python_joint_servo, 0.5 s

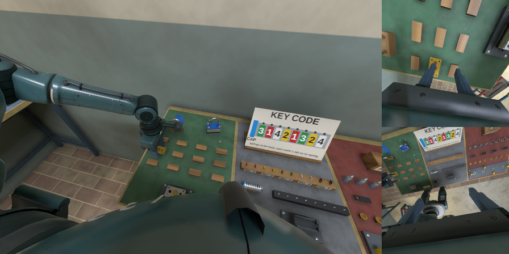R joints 161 46 -121 97 -42 109 -133, 336 -245 1371, 0 0 -100, 0 -100 0, 110. L joints 93 50 -119 114 79 -64 -24, 392 218 916, 1 0 -100, -100 0 -1, 46. Torso joints 480. Base. Head 14 48. Camera 106 19 1406, 65 16 -74, 24 -97 0
right.servo_j([2.807, 0.798, -2.108, 1.701, -0.727, 1.899, -2.327])
right.gripper.move(0.110)
left.servo_j([1.616, 0.880, -2.079, 1.993, 1.387, -1.122, -0.425])
left.gripper.move(0.046)
torso.move(0.480)
base.move(0.000, 0.000, 0.000)
head.move(0.246, 0.837)

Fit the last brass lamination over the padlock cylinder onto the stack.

left.servo_j([1.595, 0.889, -2.068, 1.867, 1.429, -1.102, -0.564])
head.move(0.245, 0.836)
